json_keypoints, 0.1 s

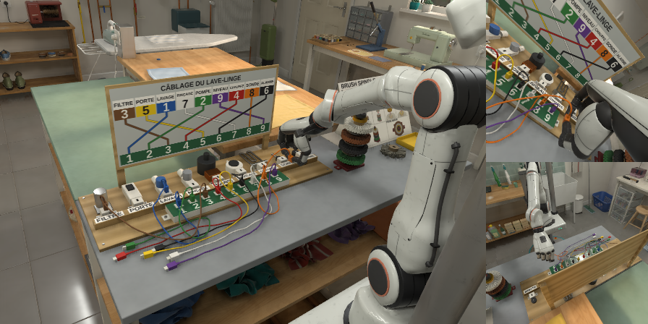R 598 -165 121, 5 -12 -99, 100 0 6, 1, tips 23 50 154, 26 81 157, 10 64 89, -14 61 80, -31 59 72. Base. Camera -167 578 727, 70 -50 -51, -55 -83 6
{"arm": {"points": [591.2, -151.4, 240.4, 587.1, -165.4, 120.8, 608.4, -165.5, 122.0], "thumb": [22.6, 49.7, 154.4], "index": [26.0, 80.8, 156.8], "middle": [9.5, 63.7, 89.4], "ring": [-14.4, 61.1, 80.0], "little": [-31.2, 59.0, 72.4]}, "base": [0.0, 0.0, 0.000]}

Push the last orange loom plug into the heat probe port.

{"arm": {"points": [625.8, -203.8, 239.4, 622.8, -201.8, 119.1, 642.7, -202.1, 120.2], "thumb": [27.3, 73.7, 141.1], "index": [30.7, 57.5, 142.3], "middle": [9.0, 63.7, 89.8], "ring": [-15.0, 60.6, 80.2], "little": [-30.5, 59.0, 72.3]}, "base": [-0.1, 0.1, 0.000]}
